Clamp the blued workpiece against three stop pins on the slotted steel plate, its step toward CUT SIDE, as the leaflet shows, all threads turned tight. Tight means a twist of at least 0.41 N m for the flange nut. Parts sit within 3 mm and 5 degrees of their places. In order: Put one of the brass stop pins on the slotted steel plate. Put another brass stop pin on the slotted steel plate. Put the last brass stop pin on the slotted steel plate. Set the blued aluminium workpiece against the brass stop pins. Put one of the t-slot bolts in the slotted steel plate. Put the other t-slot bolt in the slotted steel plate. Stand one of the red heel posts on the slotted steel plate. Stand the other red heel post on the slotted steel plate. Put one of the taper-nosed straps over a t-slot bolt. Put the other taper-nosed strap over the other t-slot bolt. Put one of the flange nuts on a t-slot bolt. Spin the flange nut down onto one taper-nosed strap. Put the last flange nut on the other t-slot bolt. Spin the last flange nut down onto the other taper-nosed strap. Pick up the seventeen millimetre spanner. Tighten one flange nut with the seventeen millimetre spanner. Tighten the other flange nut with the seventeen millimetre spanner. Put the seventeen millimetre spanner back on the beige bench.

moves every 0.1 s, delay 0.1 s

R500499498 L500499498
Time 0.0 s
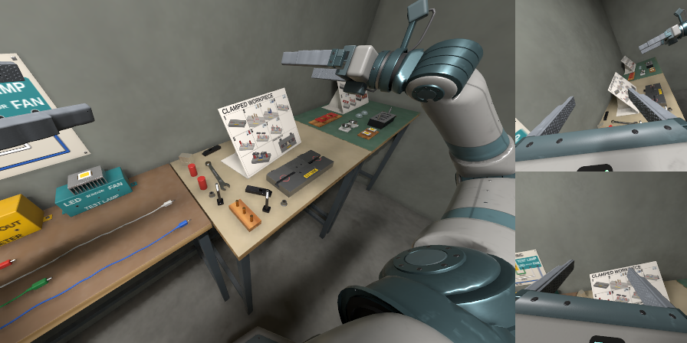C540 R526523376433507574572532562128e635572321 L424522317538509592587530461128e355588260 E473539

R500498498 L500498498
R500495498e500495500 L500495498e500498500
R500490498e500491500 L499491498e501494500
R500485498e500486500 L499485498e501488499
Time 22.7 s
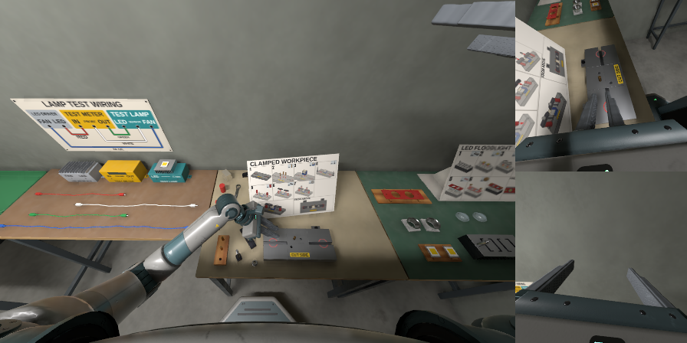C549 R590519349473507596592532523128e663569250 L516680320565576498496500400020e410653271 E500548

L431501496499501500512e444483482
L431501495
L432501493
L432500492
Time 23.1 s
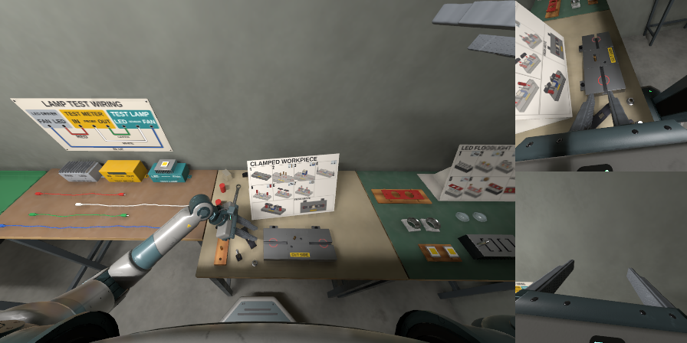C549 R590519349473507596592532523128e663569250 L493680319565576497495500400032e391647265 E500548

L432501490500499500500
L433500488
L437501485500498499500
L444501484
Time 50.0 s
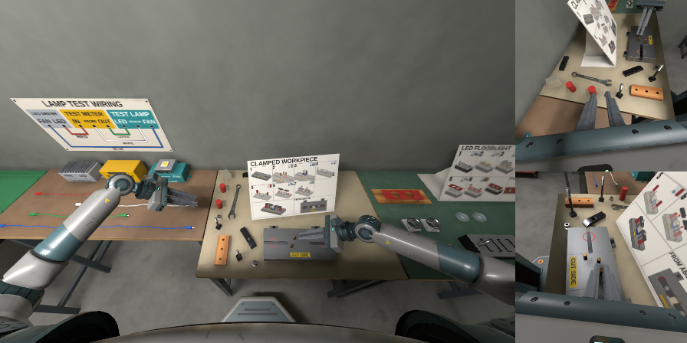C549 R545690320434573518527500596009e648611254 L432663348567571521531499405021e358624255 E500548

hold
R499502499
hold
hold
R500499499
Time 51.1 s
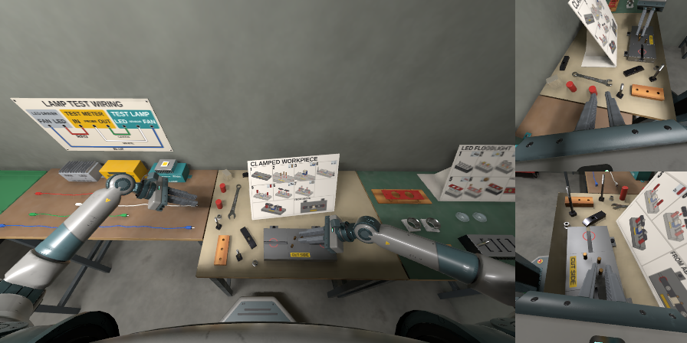C549 R545691320434573518527500596020e648611254 L433663350567571522532499405021e358624255 E500548

R513482497 L510512549500493500500
R522471495 L512516558500491500500
R529464493501501500500 L514518563501490501540
R537459492501502501500 L517519565501488501540
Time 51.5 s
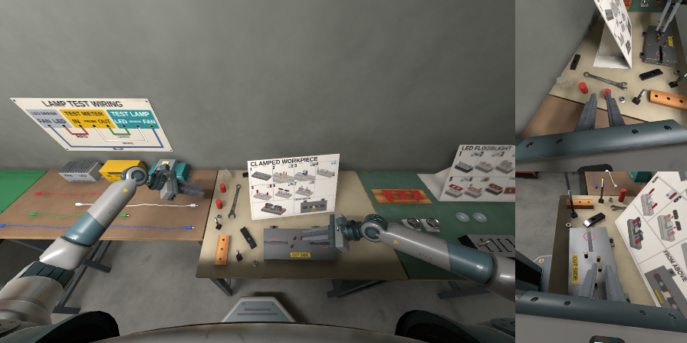C549 R549685318435573518527500596020e651607252 L436668366565571526539498408021e366628265 E500548

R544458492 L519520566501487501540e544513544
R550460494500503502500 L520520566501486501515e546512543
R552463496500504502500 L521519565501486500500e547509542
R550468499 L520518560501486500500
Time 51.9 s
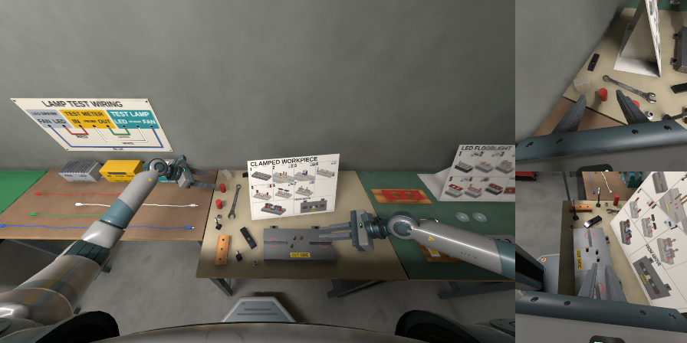C549 R564672316434573521530500595020e659589247 L442675388561571535551499414073e379632280 E500548

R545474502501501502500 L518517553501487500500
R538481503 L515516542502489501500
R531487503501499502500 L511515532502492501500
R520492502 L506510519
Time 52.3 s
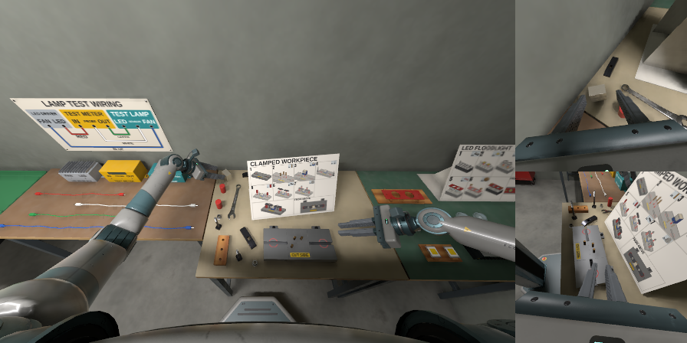C549 R578664317434571522532500595020e663573241 L448681405556571543562499421073e392633291 E500548

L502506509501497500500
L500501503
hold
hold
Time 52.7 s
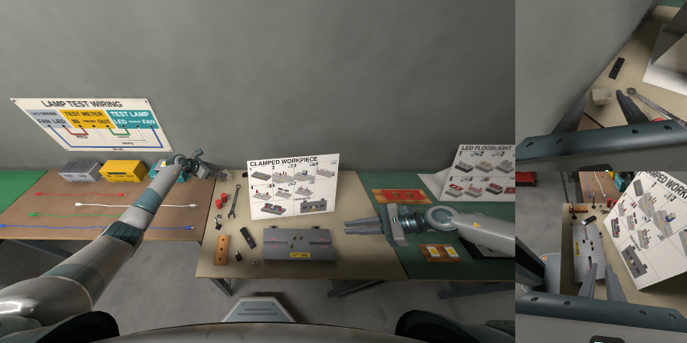C549 R582663317433570522531500595020e664569240 L449683409555570546564500423073e396633294 E500548

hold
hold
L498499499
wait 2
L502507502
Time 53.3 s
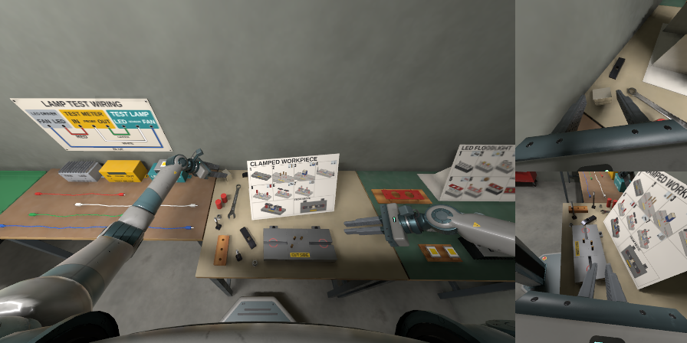C549 R582663317433571522531500595020e664569240 L449683409554570546564500424073e396634294 E500548

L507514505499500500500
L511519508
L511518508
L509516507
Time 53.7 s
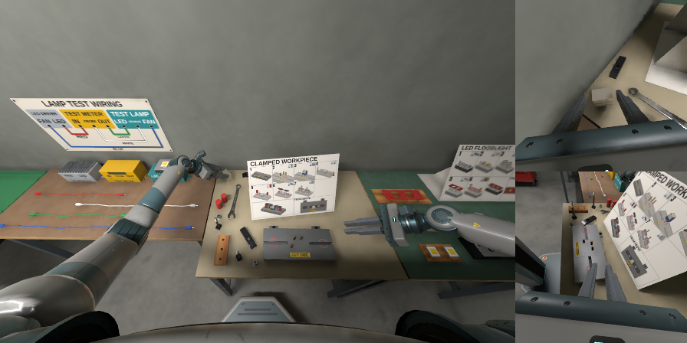C549 R582663318433571522531500595020e664569240 L452688411555571545564499423073e399634296 E500548

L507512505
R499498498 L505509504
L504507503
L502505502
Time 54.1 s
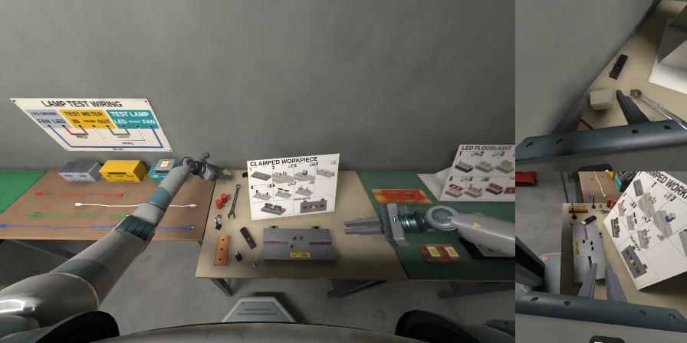C549 R582663317433571522531500595020e664569240 L454692413555571545564499423073e403633299 E500548

hold
hold
L499499499500500500460
L499499498500500500460
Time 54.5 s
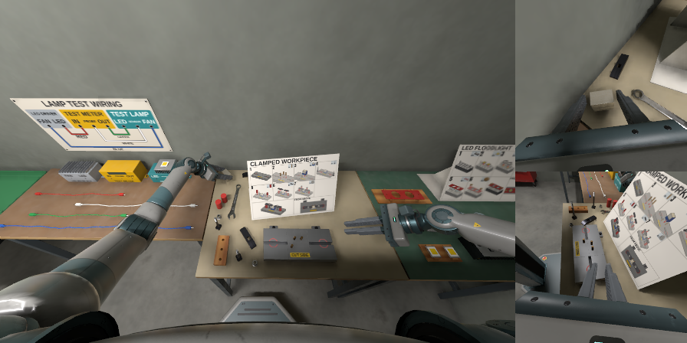C549 R582663317433571522531500595020e664569240 L455693414554571545564499423070e405633299 E500548

L499499498500500500460
L499499499500500500490
L499499499500500500490
L499499499500500500490
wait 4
L498488496500502500500
L499476491500505500500
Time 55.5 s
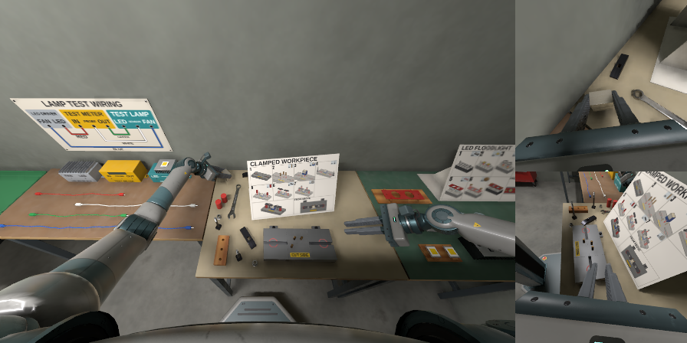C549 R582663317433571522531500595020e664569240 L455693414554571545564500423050e405633300 E500548

L502462481501510500500e484496496
L506455470501515500500
L513453458500519500500
L518453449500522500500
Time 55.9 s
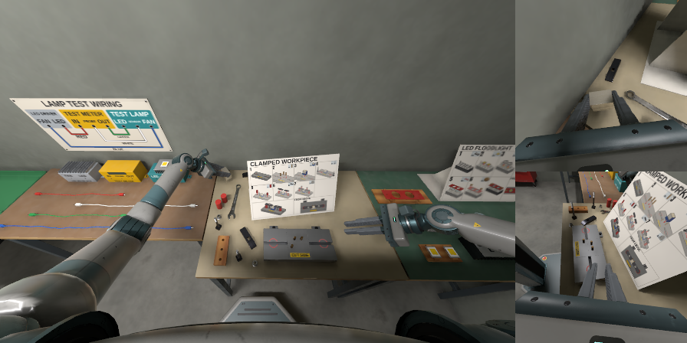C549 R582663317433571522531500595020e664569240 L456684409558571540557500418050e400632297 E500548

L523457443500524499500
L526461440500525499500
L528466440500525499500
L530469441499525499500e494497499
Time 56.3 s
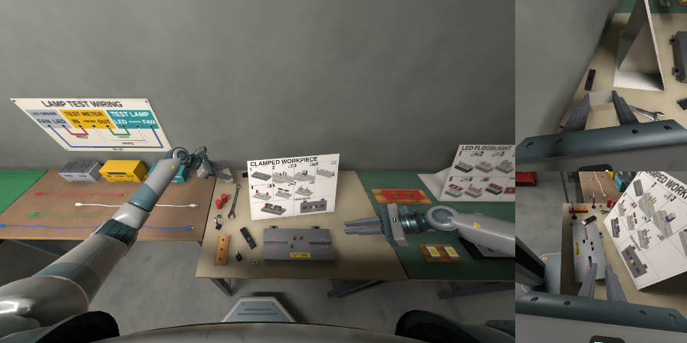C549 R582663317433571522531500595020e664569240 L462670392565571525535501406050e391631294 E500548

L530474442499526499500e500498502
L531478444499526499500
L531481446500526499500
L531484447500525499500
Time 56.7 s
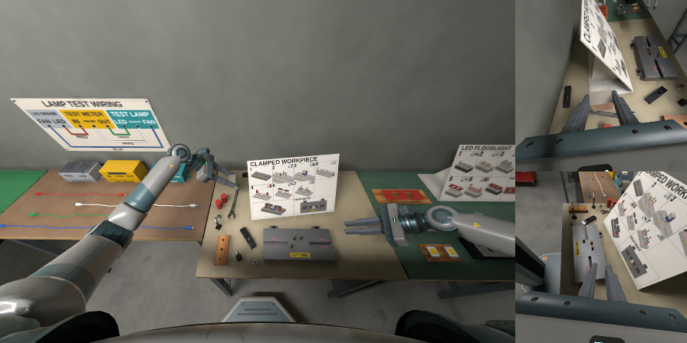C549 R582663317433571522531500595020e664569240 L472662373570571506508500400050e390630294 E500548

L532487449500525499500
L532489450500525500500
L533492452500526500500
L533494454499526500500
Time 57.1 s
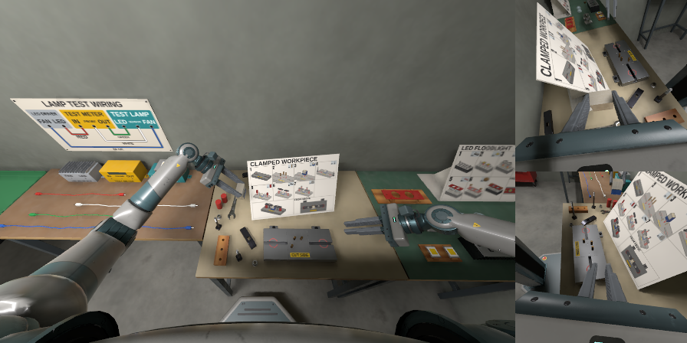C549 R582663317433571522531500595020e664569240 L483658357569571486480500402050e392630296 E500548

L533496457499525499500e529502516
L534498459500525499500
L535500460500525499500
L535502462500525500500
